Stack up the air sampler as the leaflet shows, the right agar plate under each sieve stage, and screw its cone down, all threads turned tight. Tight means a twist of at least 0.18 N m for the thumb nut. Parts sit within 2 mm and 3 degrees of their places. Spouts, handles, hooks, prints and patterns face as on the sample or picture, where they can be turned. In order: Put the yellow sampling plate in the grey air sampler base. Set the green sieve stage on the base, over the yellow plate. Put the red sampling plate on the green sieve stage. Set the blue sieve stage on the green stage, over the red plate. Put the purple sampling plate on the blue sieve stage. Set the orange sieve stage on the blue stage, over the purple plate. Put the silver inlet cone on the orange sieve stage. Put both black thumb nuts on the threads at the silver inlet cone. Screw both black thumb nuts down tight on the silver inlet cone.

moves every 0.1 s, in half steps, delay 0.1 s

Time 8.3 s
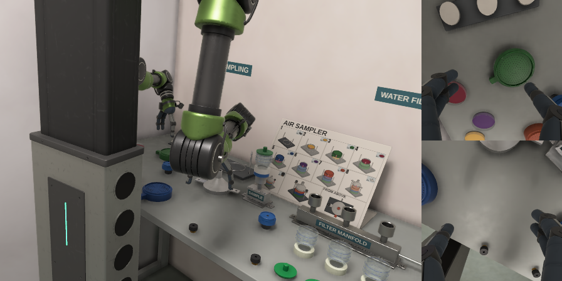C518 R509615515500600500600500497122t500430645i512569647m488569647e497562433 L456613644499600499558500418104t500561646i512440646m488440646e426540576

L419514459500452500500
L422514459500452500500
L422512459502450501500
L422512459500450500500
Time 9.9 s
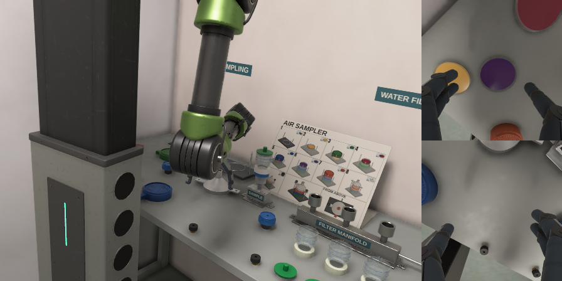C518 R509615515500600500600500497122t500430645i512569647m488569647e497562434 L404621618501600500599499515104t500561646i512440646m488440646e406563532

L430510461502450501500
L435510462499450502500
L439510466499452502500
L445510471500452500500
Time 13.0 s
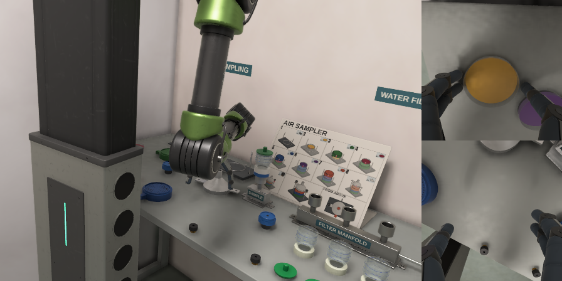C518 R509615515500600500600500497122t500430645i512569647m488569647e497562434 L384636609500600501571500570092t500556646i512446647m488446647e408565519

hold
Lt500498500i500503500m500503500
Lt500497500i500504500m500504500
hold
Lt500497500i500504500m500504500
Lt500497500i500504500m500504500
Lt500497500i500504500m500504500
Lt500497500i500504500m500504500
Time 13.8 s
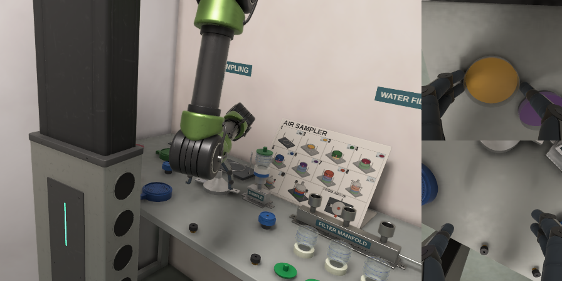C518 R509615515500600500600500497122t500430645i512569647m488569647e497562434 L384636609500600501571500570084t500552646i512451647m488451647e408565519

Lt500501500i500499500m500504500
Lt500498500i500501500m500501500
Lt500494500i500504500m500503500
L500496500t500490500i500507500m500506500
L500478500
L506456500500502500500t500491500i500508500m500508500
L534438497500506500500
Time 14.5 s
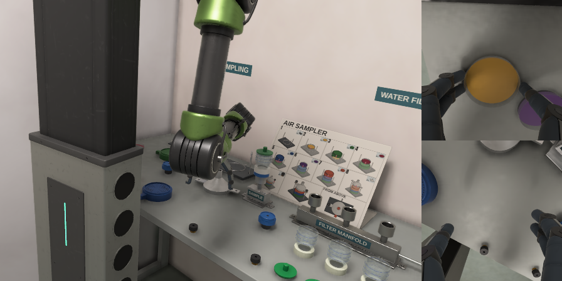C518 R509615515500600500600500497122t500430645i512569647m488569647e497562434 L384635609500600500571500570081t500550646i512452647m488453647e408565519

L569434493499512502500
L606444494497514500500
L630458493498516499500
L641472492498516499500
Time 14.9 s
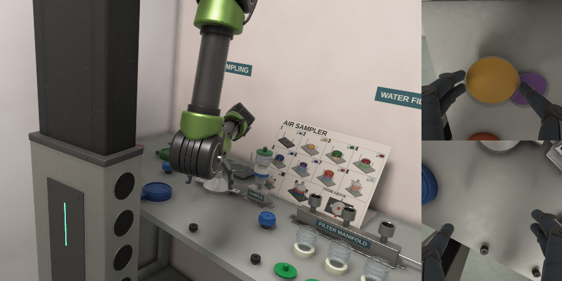C518 R509615515500600500600500497122t500430645i512569647m488569647e497562434 L393626609499600500575501566080t500550646i512452647m488453647e410565516

L647480492501516498500
L647484492501514498500
L647486492501514498500
L647486492500514497500
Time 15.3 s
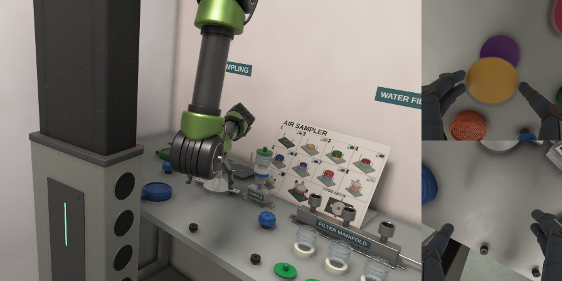C518 R509615515500600500600500497122t500430645i512569647m488569647e497562434 L413622608499600500580501560080t500550646i512453647m488453647e411565511

L647488492500514497500
L648488493500512497500
L650490492501512498500
L650488492501512498500
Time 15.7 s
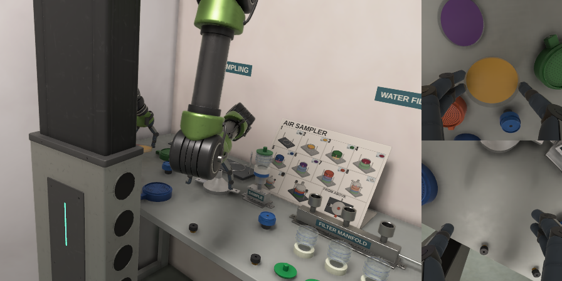C518 R509615515500600500600500498122t500430645i512569647m488569647e497562434 L437620607499600500584501554080t500550646i512453647m488453647e410565513

L648488490501514498500
L648490490500514497500
L647490489498514499500
L647492492498512499500
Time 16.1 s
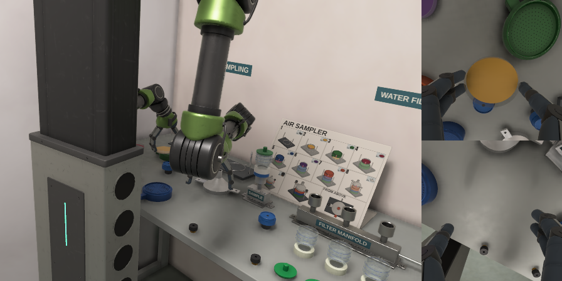C518 R509615515500600500600500497122t500430645i512569647m488569647e497562434 L461619606499600500588501548080t500550646i512453647m488453647e413565519

L647492489500512500500
L647492489501512498500
L648494490501512498500
L647496492500512497500
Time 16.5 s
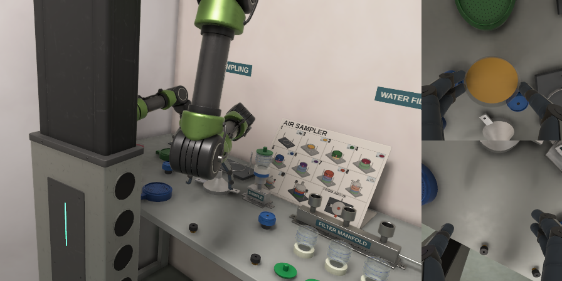C518 R509615515500600500600500497122t500430645i512569647m488569647e497562434 L488618604499600499591501541080t500550646i512453647m488453647e421563528

L647498495500512497500
L646502499500512497500
L645508503498514499500
L639520514501514498500
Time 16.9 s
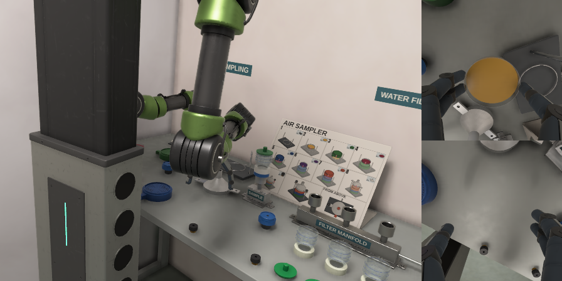C518 R509615515500600500600500497122t500430645i512569647m488569647e497562434 L510618603499600499594501535080t500550646i512453647m488453647e435559537

L627532525501514498500
L598542527501512498500
L566542525501510498500
L532530515
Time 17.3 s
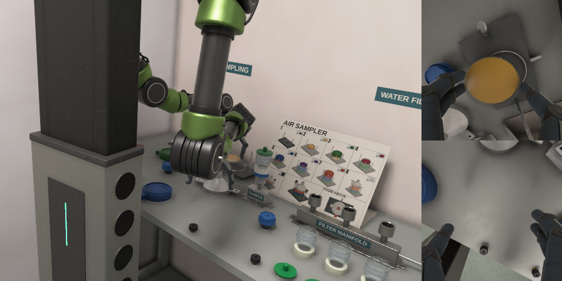C518 R509615515500600500600500497122t500430645i512569647m488569647e497562434 L534623607499600499596501527080t500550646i512453647m488453647e453548548

hold
L500504503
hold
L497498500
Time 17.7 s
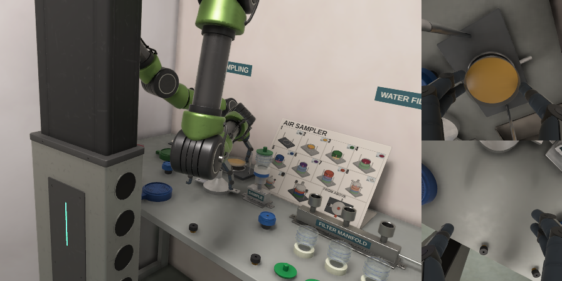C518 R509615515500600500600500498122t500430645i512569647m488569647e497562433 L539627609499600500597501524080t500550646i512453647m488453647e458542553

hold
hold
hold
L496498499
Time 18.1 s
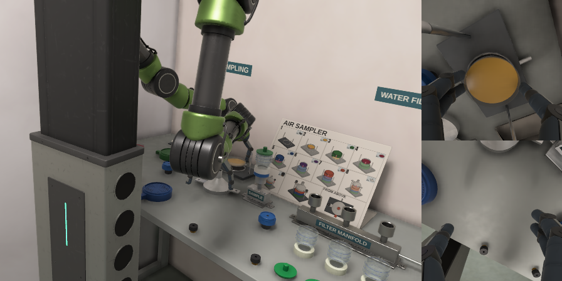C518 R509615515500600500600500497122t500430645i512569647m488569647e497562433 L538627609500600500597500524080t500550646i512453647m488453647e458542553

hold
hold
hold
L497502497
L497508495501500498500
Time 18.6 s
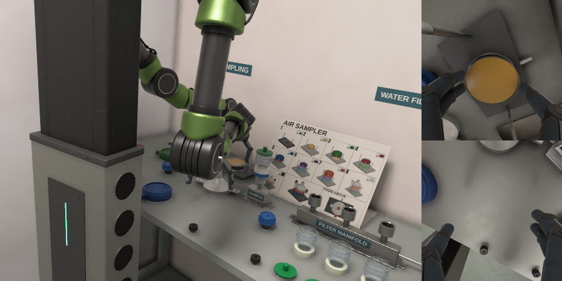C518 R509615515500600500600500497122t500430645i512569647m488569647e497562433 L538627609500600500597500524080t500550646i512453647m488453647e458542553

L497518495
L497524495
L497524497
L498518499
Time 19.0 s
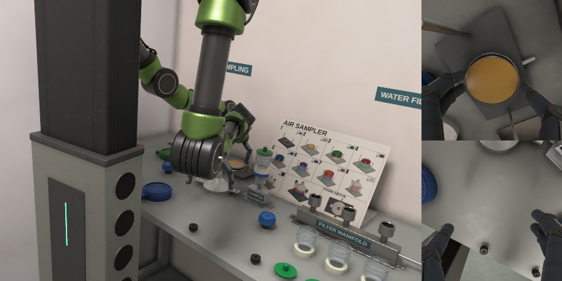C518 R509615515500600500600500497122t500430645i512569647m488569647e497562433 L538630608500600500597500524080t500550646i512453647m488453647e459542553

hold
hold
hold
L497500497
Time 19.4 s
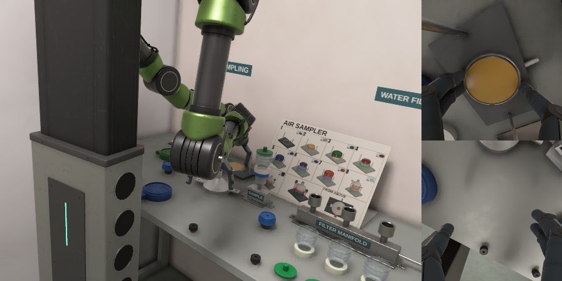C518 R509615515500600500600500497122t500430645i512569647m488569647e497562433 L538632608500600500597500524080t500550646i512452647m488453647e460540554

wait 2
Lt500495500i500504500m500504500
Lt500499500i500500501m500500501
Lt500502500i500498500m500498500
Lt500503500i500497500m500497500
Lt500504500i500496500m500496500
Lt500508500i500492500m500491500
Lt500516500i500484500m500484500
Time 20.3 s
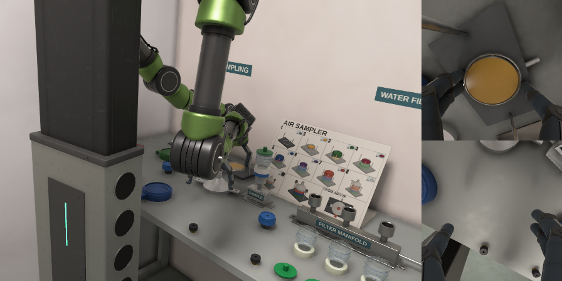C518 R509615515500600500600500497122t500430645i512569647m488569647e497562434 L538632608500600500597500524088t500554646i512449647m488449647e460540554

Lt500515500i500484500m500484500
Li500488499m500489499
Li500495499m500495499
hold
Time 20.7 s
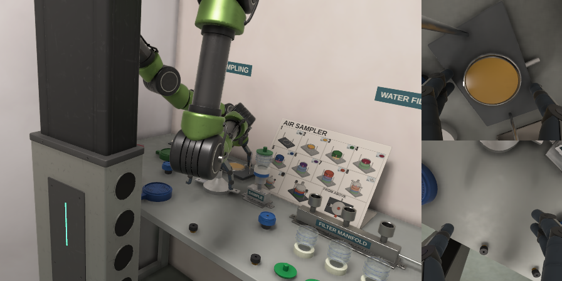C518 R509615515500600500600500497122t500430645i512569647m488569647e497562433 L538632608500600500597500524119t500569646i512433647m488433647e460540554

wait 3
L498486499
L498468499
L494452500500506500500
L486442501500514500500
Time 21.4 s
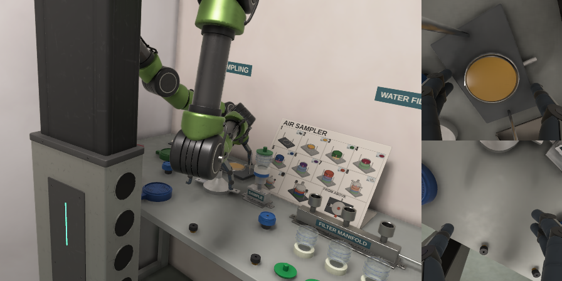C518 R509615515500600500600500497122t500430645i512569647m488569647e497562433 L538630608500600500597500524122t500570646i512431647m488431647e459541553

L468446507500526500500
L448460511500536500500
L428476517499544502500
L411486521499546502500
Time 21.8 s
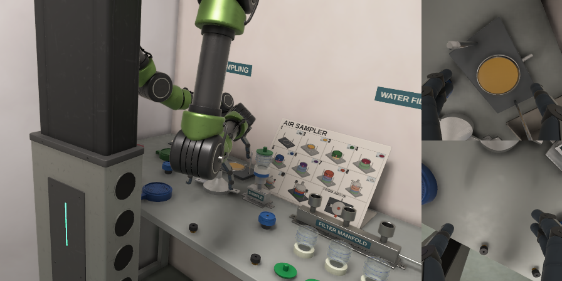C518 R509615515500600500600500497122t500430645i512569647m488569647e497562433 L533622610500600500599500510122t500570646i512431647m488431647e453546551

L398492523499548502500
L388494525500548500500
L383498529500548500500
L380498532500548500500
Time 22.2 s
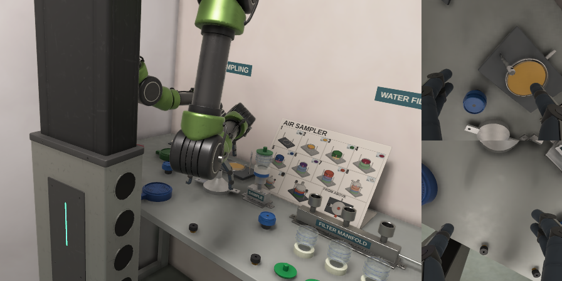C518 R509615515500600500600500497122t500430645i512569647m488569647e497562434 L517621614500600500599500483122t500570646i512431647m488431647e445550552

L378500535500548500500
L375500540499548502500
L376502543499548502500
L377502547499548502500
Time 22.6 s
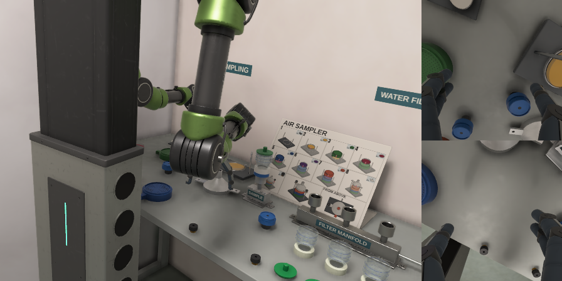C518 R509615515500600500600500497122t500430645i512569647m488569647e497562434 L497621620500600501590500457122t500570646i512431647m488431647e437552554

L379504546499548502500
L383504544499548502500
L393508542500548500500
L406510535500548500500
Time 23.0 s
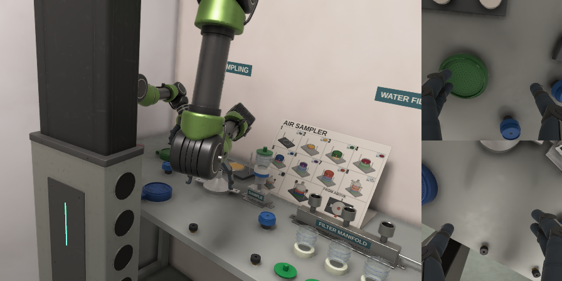C518 R509615515500600500600500497122t500430645i512569647m488569647e497562434 L477622628500600500576500434122t500570646i512431647m488431647e431550560

L427516527500542500500
L452518516500532500500
L475516508500522500500
L489510501
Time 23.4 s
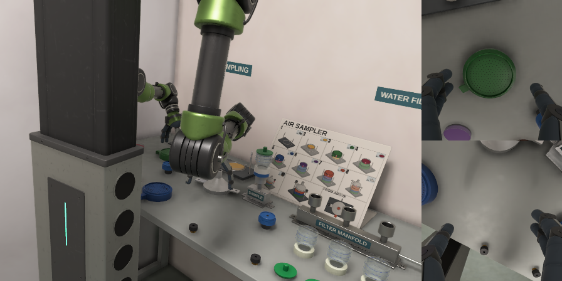C518 R509615515500600500600500497122t500430645i512569647m488569647e497562433 L466625632501600500559500419122t500570646i512431647m488431647e429547567

hold
hold
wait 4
L501498498
hold
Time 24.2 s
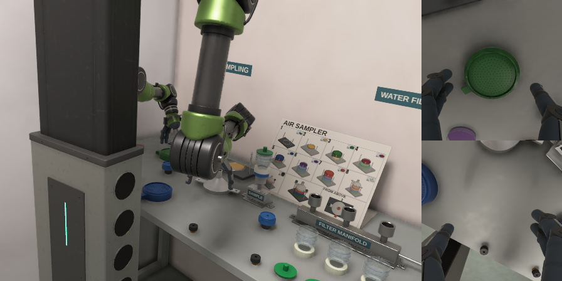C518 R509615515500600500600500497122t500430645i512569647m488569647e497562433 L465626633500600500556500417122t500570646i512431647m488431647e429545568

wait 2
L500516497t500496500i500504500m500504500
L501532496499500502500t500497501i500503501m500502501
L501544496t500494501i500505501m500505501
L500544497t500499500i500501500m500501500
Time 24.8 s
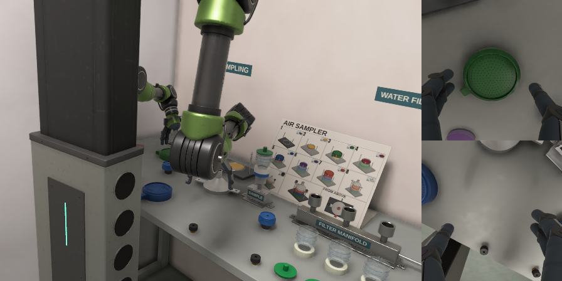C518 R509615515500600500600500497122t500430645i512569647m488569647e497562433 L465627633500600500556500417118t500568646i512433647m488433647e429544570

L498536499t500497500i500503500m500503500
L500526497t500500499i500500499m500500499
L500514497t500498500i500501500m500501500
Lt500501499i500499499m500499499
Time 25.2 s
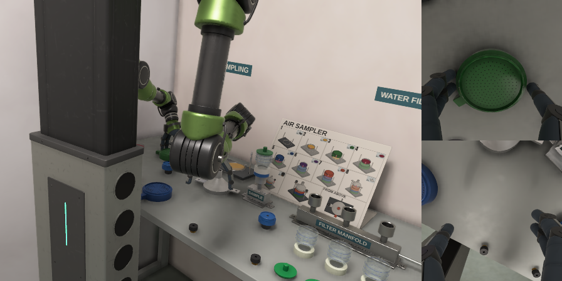C518 R509615515500600500600500497122t500430645i512569647m488569647e497562433 L466634633500600499556500417111t500565646i512436647m488436647e431540574

Li500499500m500499500
hold
hold
Lt500494500i500505500m500505500
Li500505500m500505500
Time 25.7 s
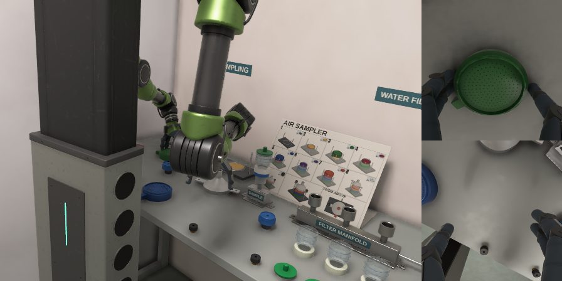C518 R509615515500600500600500497122t500430645i512569647m488569647e497562433 L466636633500600499556500417113t500566645i512435647m488435647e431539575

Lt500494500i500505500
Lt500495500i500505500m500505500
Lt500499500i500505500m500505500
Lt500499500i500501500m500501500
Lt500491501i500504501m500504501
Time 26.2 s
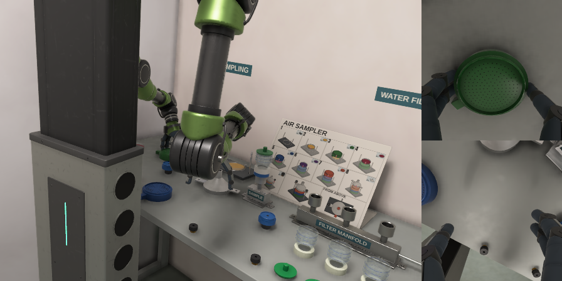C518 R509615515500600500600500497122t500430645i512569647m488569647e497562433 L466636633500600499556500417101t500560645i512441646m488441647e431539575

Lt500483501i500509501m500508501
Lt500479501i500514501m500513501
Lt500482501i500515502m500515502
L500486497t500481500i500517501m500517501
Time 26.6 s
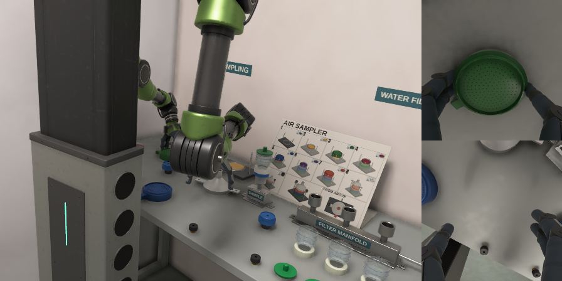C518 R509615515500600500600500497122t500430645i512569647m488569647e497562433 L466636633500600499556500417099t500557645i512441646m488441647e431539575

L498466499
L505450494501494498500
L517442486501482498500
L539444470500468500500
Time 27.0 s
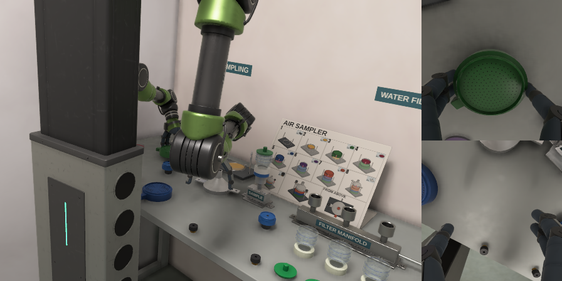C518 R509615515500600500600500497122t500430645i512569647m488569647e497562433 L466631633500600500557500418098t500557645i512441647m488441647e430542572

L566450454500458500500
L588456441500454500500
L604460431500452500500
L614464426500452500500
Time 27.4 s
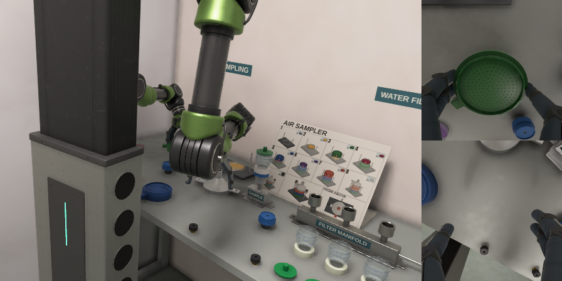C518 R509615515500600500600500497122t500430645i512569647m488569647e497562433 L477623626500600500574500433098t500557645i512441647m488441647e430550561

L618466422500452500500
L620472422500452500500
L620476422498452499500
L622482426498452499500
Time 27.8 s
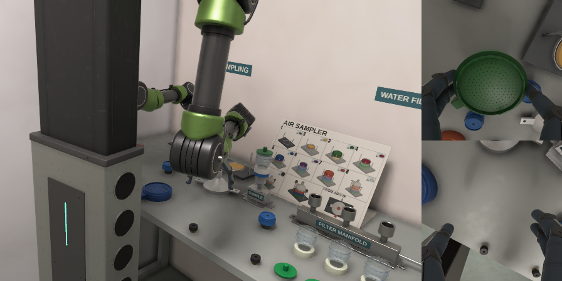C518 R509615515500600500600500497122t500430645i512569647m488569647e497562434 L496618614499600500590501456098t500557645i512441647m488441647e433555550

L624488430500452497500
L626494442498450499500
L629502461500450500500
L627510491501450498500
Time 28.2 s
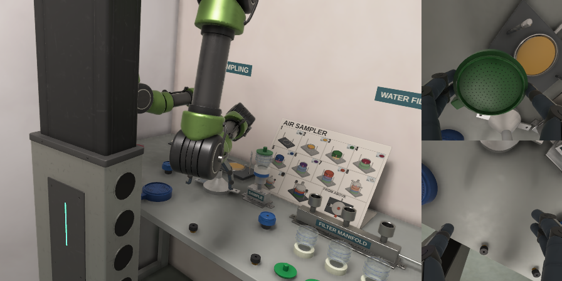C518 R509615515500600500600500498122t500430645i512569647m488569647e497562434 L516617603499600499598501482098t500557645i512441647m488441647e439556544

L619522521503452497500
L599532538503458497500
L567534539503466497500
L537528527503478500500
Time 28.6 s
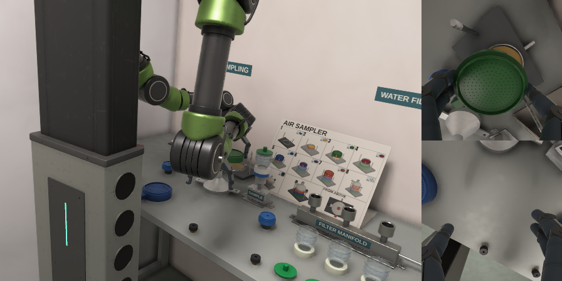C518 R509615515500600500600500497122t500430645i512569647m488569647e497562434 L535621606500600499600500508098t500557645i512441647m488441647e451548549

L512516513503488500500
hold
hold
hold
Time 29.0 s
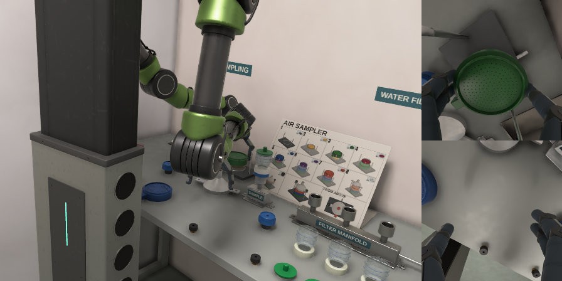C518 R509615515500600500600500498122t500430645i512569647m488569647e497562433 L539624608500600500599500515098t500557645i512441647m488441647e457543552

L497498500
hold
L500506503
L500512503
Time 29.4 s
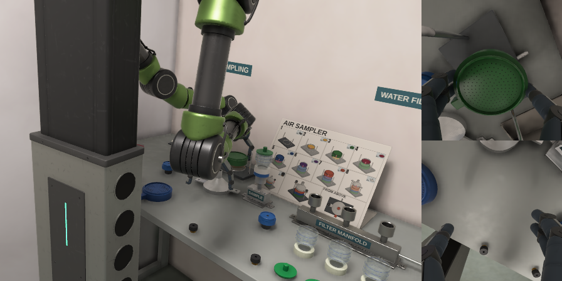C518 R509615515500600500600500497122t500430645i512569647m488569647e497562433 L538624608500600500599500515098t500557645i512441647m488441647e457543552

L499520502
L500520500
L498522499
L498522499
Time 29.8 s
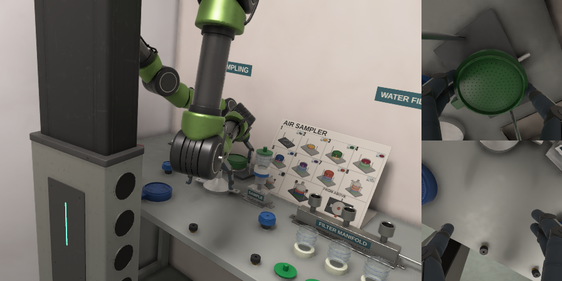C518 R509615515500600500600500497122t500430645i512569647m488569647e497562433 L539628609500600500599500515098t500557645i512441647m488441647e459541554

L498518499
L498514499
L497508497
hold
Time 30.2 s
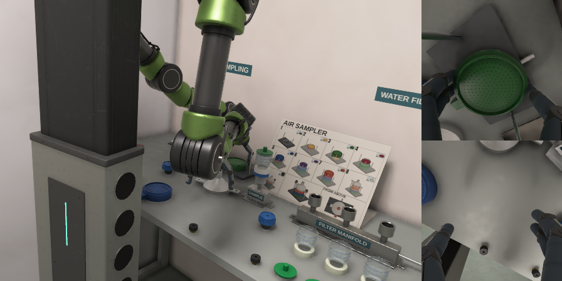C518 R509615515500600500600500497122t500430645i512569647m488569647e497562433 L539632609500600500599500515098t500557645i512441647m488441647e461538556

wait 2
L496500499t500486501i500512501m500512501
Lt500495501i500504501m500504501
Lt500501500i500499500m500499500
L498500499t500502500i500498500m500498500
Lt500503500i500497500m500497500
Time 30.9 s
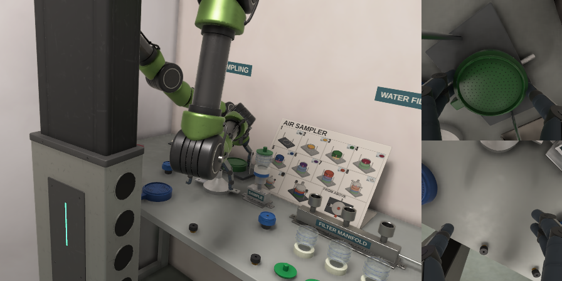C518 R509615515500600500600500497122t500430645i512569647m488569647e497562433 L539632609500600500599500515100t500558645i512440646m488440646e462538556

Lt500504500i500496500m500496500
Lt500509500i500493500m500492500
Lt500507500i500496500m500496500
Lm500499500
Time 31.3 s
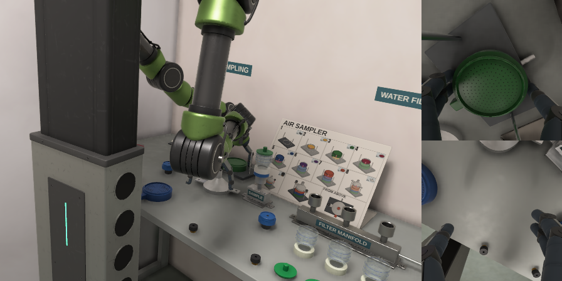C518 R509615515500600500600500497122t500430645i512569647m488569647e497562434 L539632609500600500599500515111t500563645i512436646m488435646e462537556

hold
Lt500500501
hold
L497494497
L497476497t500499500
L494454500
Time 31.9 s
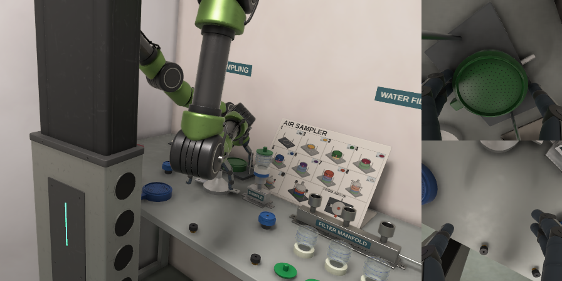C518 R509615515500600500600500497122t500430645i512569647m488569647e497562433 L539632609500600500599500515117t500568646i512433646m488434647e462537556

L481434513500490497500
L460426529498478496500
L429438549498466496500
L403458567498460499500
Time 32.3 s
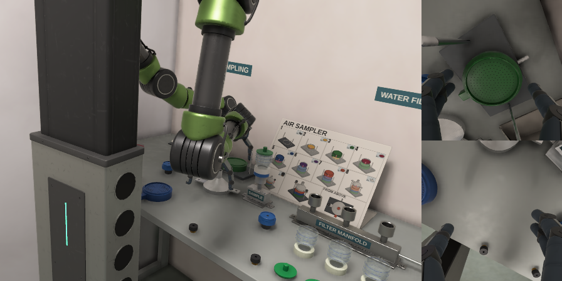C518 R509615515500600500600500497122t500430645i512569647m488569647e497562433 L537624610501600500598499520116t500567645i512433646m488434647e456544553

L384478574497460500500
L375492575499462502500
L369498569499464502500
L366504561499466502500
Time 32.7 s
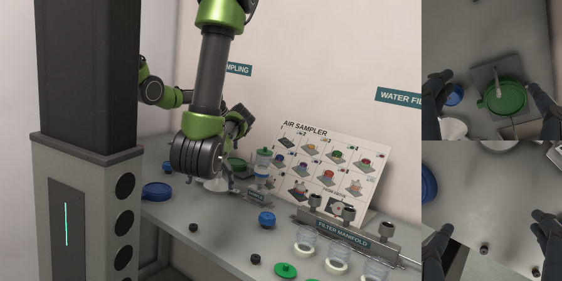C518 R509615515500600500600500497122t500430645i512569647m488569647e497562434 L520618622502600499591499540116t500567645i512433646m488434647e445550552

L362506553499466502500
L360508549500468503500
L359508545502468501500
L360510543502468501500
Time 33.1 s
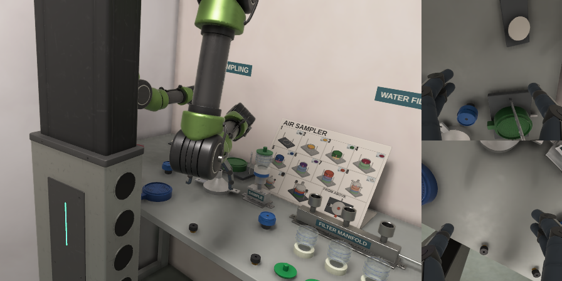C518 R509615515500600500600500497122t500430645i512569647m488569647e497562434 L498619632502600499582499557116t500567645i512433646m488434647e435554551

L358510542500468503500
L358510542500468503500
L357510540500470503500
L358510539502470501500
